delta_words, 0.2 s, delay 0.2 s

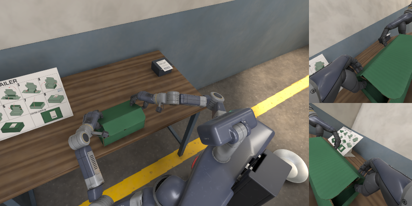R -21 955 795, -49 87 1, -80 -46 40, 33, tips 14 23 124, 21 71 125, 4 70 125, -12 65 122, -27 67 109. L -200 955 677, 18 87 46, 6 46 -89, 32, tips 13 -22 125, 21 -70 126, 4 -69 125, -12 -64 122, -28 -67 109. Base. Camera 1085, 7 75 65, 100 -9 0

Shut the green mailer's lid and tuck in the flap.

R left 1 up 3 tipaway 0 open 3t500498500i500502500m500503500r500503500l500503500 L up 2 away 1 tipaway 0 open 4t500503500i500497500m500497500r500498500l500498500 B500500500
